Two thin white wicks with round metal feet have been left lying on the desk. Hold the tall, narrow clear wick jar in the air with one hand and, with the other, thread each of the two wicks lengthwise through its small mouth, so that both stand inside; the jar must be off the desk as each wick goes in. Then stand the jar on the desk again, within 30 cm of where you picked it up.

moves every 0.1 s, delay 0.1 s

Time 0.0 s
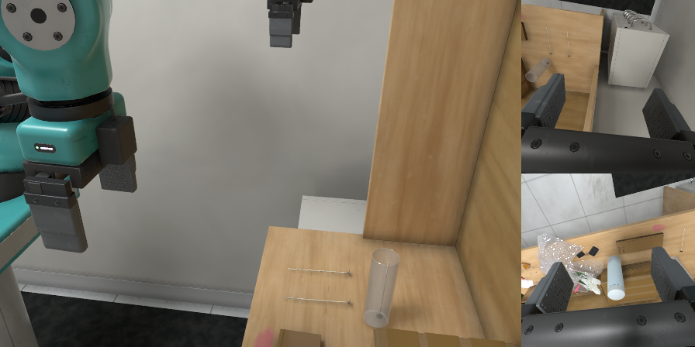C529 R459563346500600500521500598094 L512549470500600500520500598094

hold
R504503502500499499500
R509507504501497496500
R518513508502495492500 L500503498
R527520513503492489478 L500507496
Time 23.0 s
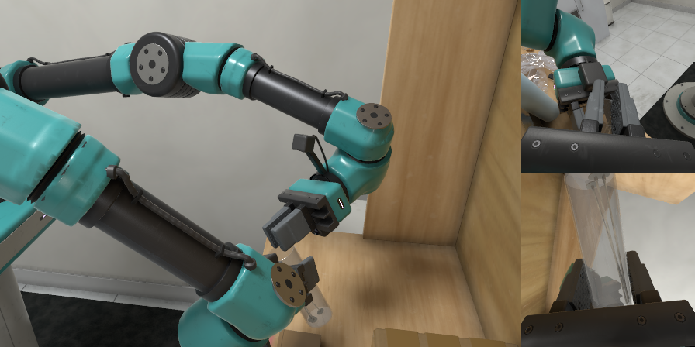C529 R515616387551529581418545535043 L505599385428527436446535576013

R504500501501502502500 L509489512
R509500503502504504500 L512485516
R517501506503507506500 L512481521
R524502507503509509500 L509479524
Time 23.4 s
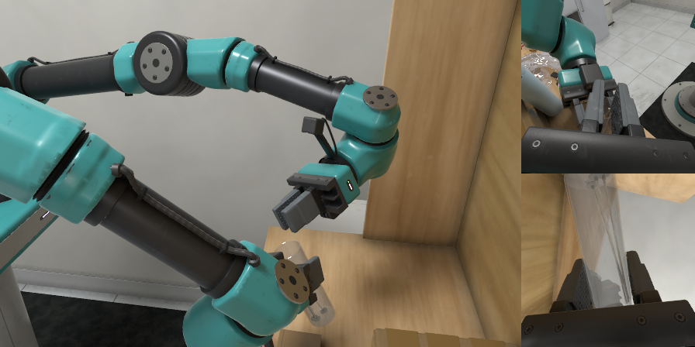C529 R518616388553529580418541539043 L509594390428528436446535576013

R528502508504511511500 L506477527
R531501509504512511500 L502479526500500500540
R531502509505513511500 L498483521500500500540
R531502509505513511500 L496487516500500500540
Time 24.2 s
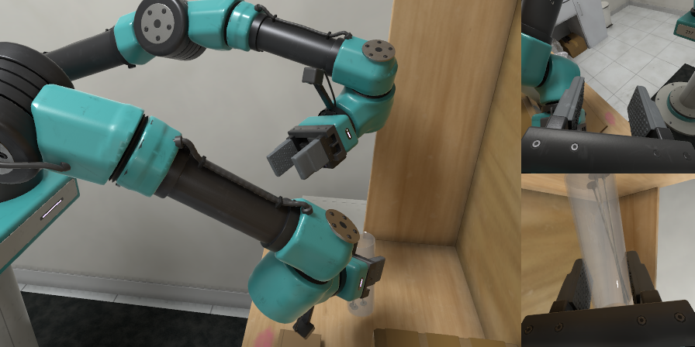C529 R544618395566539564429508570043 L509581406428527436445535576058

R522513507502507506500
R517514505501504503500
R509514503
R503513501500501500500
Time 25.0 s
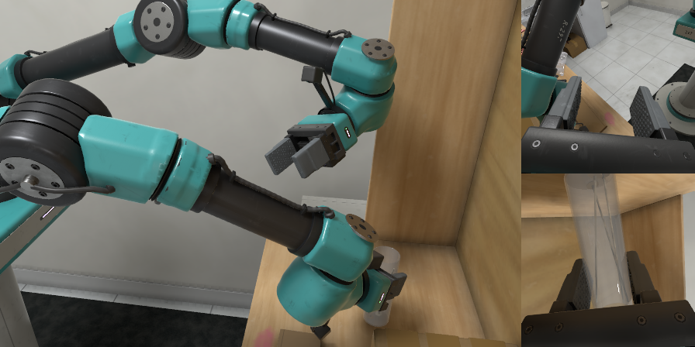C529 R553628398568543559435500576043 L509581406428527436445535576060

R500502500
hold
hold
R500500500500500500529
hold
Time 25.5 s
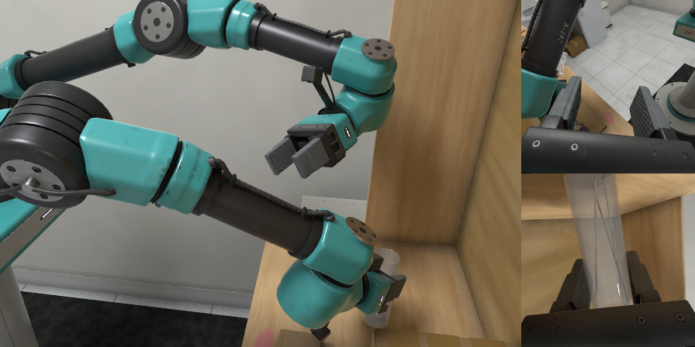C529 R553629398568542559435500576043 L509581406428527436445535576060

hold
hold
hold
hold
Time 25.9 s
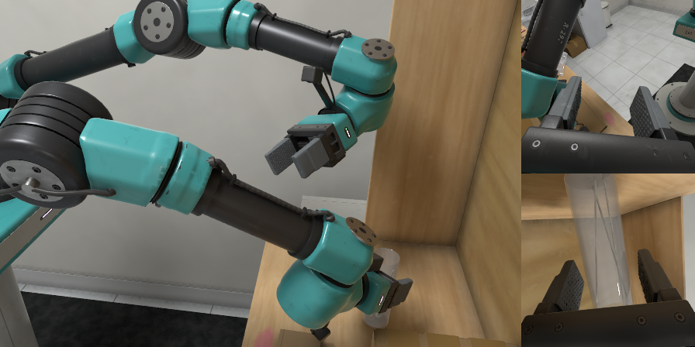C529 R553629398568542559435500576071 L509581406428527436445535576060

R499499499
R496497497
R492494493
R486489487
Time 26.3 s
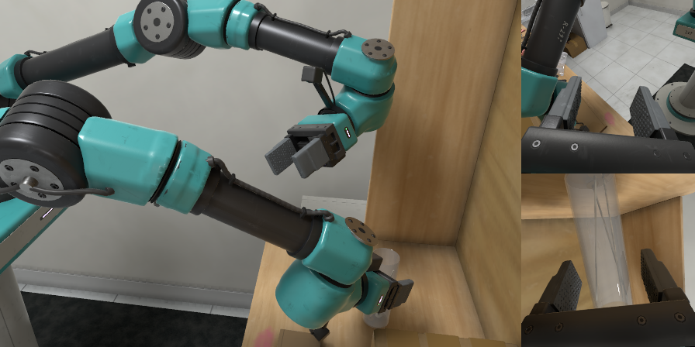C529 R552628397569542559435500576072 L509581406428527436445535576060

R481485482
R477483480
R476483480
R478483481
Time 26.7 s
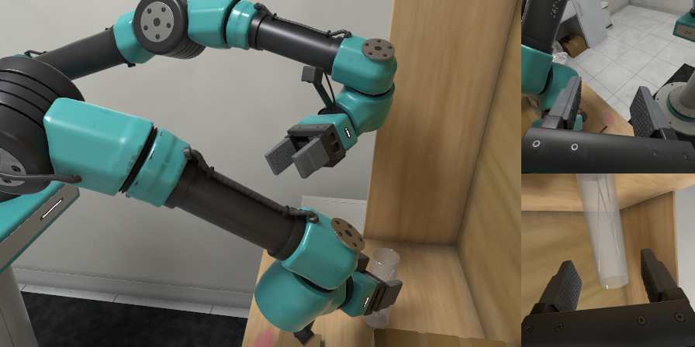C529 R544623390569542559435500576072 L509581406428527436445535576060

R481485483
R486489488
R491493492
R496497496
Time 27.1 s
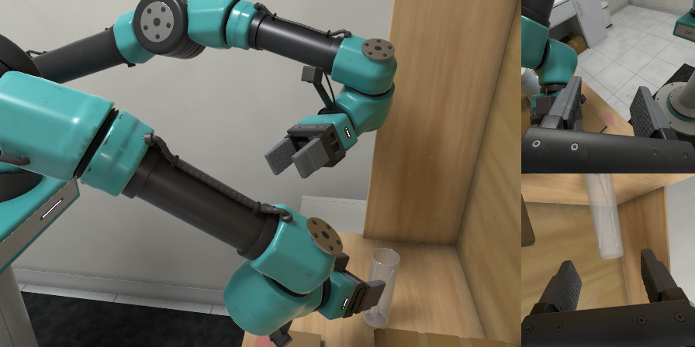C529 R536616383569542559435500576072 L509581406428527436445535576060

hold
R500500500
hold
hold
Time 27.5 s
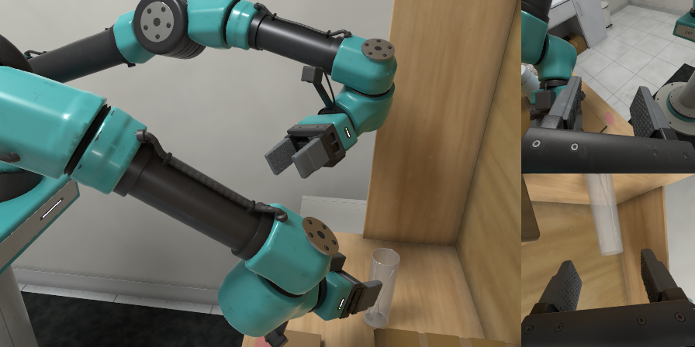C529 R535615382568542559435500576072 L509581406428527436445535576060

hold
hold
hold
hold
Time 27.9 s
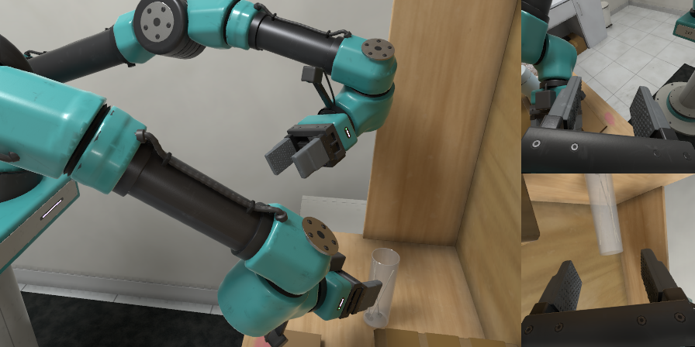C529 R535615382568542559435500576072 L509581406428527436445535576060

hold
hold
hold
hold
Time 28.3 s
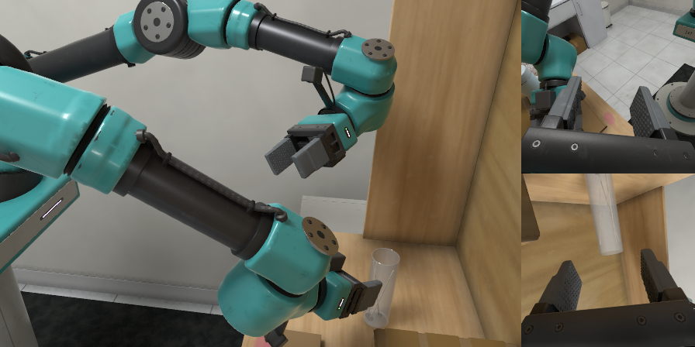C529 R535615382568542559435500576072 L509581406428527436445535576060

done
